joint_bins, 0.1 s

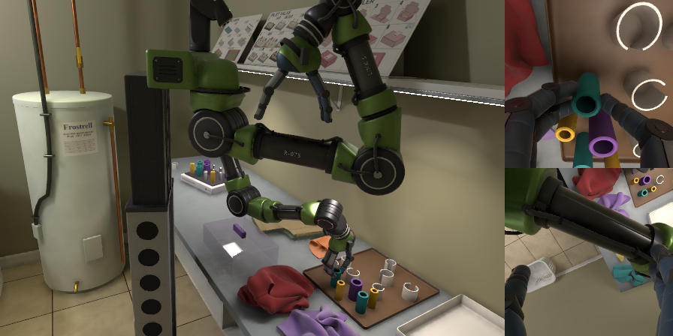R joints 29 79 128 20 115 -14, 233 -344 1479, 0 0 -100, 100 0 0, 126, tips 0 -75 146, 12 74 147, -12 74 147. L joints -47 21 86 -35 -88 -120, 494 -135 920, 0 0 -100, 96 30 -1, 22, tips 0 19 144, 12 -20 146, -12 -20 146. Torso joints 674. Base. Camera 37 -1031 1590, 15 94 -32, 99 -15 5

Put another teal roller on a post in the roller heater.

128 128 128 128 128 128 255 128 128 128 128 128 128 128 128 128 130 128 140 128 119 120 14 128 128 128 128 128 128 128 128 128 128 128 128 128
